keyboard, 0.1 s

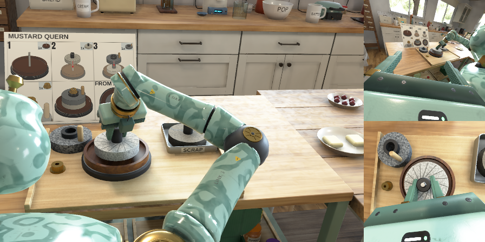R -144 499 873, -23 86 45, 88 -1 47, 29. L -547 324 388, 38 7 92, 92 4 -38, 110. Base. Camera 1457, 3 46 89, 100 -6 0

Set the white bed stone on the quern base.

R> f4 x10
